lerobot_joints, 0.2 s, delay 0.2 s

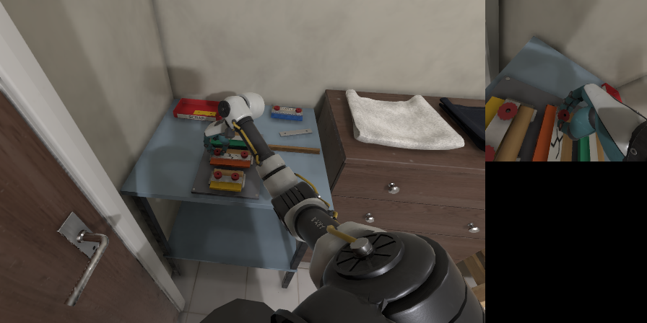R joints 35 28 80 46 -84 -33, 575 -371 57, 0 -1 -100, 86 52 -1, 18, tips 15 30 124, 24 63 125, 6 63 125, -10 43 56, -22 42 51. Torso joints 358. Base. Head -39 44. Camera 69 -57 611, 53 -45 -72, -63 -77 2
{"j1.pos": 35.3, "j2.pos": 28.0, "j3.pos": 80.3, "j4.pos": 46.0, "j5.pos": -84.2, "j6.pos": -32.7, "grip.pos": 19, "thumb_x.pos": 15.3, "thumb_y.pos": 30.1, "thumb_z.pos": 123.8, "index_x.pos": 23.9, "index_y.pos": 63.0, "index_z.pos": 125.0, "middle_x.pos": 6.2, "middle_y.pos": 63.4, "middle_z.pos": 124.7, "ring_x.pos": -10.1, "ring_y.pos": 42.6, "ring_z.pos": 55.8, "little_x.pos": -21.9, "little_y.pos": 41.6, "little_z.pos": 50.9, "t1.pos": 357.8, "forward.pos": 0.0, "left.pos": 0.0, "turn_left.pos": 0.0, "pan.pos": -39.4, "tilt.pos": 44.2}

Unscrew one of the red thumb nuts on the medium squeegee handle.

{"j1.pos": 48.1, "j2.pos": 27.4, "j3.pos": 60.4, "j4.pos": 55.2, "j5.pos": -96.4, "j6.pos": -67.0, "grip.pos": 5, "thumb_x.pos": 14.8, "thumb_y.pos": 32.0, "thumb_z.pos": 123.3, "index_x.pos": 23.5, "index_y.pos": 62.0, "index_z.pos": 124.5, "middle_x.pos": 6.2, "middle_y.pos": 62.9, "middle_z.pos": 124.2, "ring_x.pos": -10.6, "ring_y.pos": 42.2, "ring_z.pos": 56.2, "little_x.pos": -21.2, "little_y.pos": 40.8, "little_z.pos": 51.7, "t1.pos": 357.8, "forward.pos": 0.0, "left.pos": 0.1, "turn_left.pos": 0.0, "pan.pos": -39.3, "tilt.pos": 44.2}
